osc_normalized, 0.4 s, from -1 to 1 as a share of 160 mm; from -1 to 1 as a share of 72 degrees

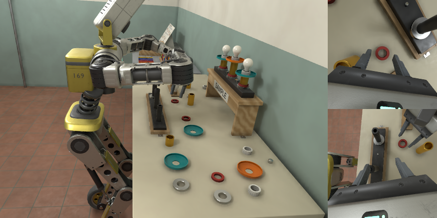R 341 95 170, -14 53 -84, 97 26 0, 71. L 431 229 51, -26 -23 -94, -66 75 0, 61. Base. Camera 152 -1155 618, 13 89 -43, 99 -12 7

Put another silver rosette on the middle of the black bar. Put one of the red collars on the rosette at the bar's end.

[0.118, -0.675, -0.120, 0.017, 0.006, -0.004, -0.30, -0.032, -0.021, -0.071, -0.008, 0.015, 0.035, -0.11, 0.000, 0.000, 0.000]
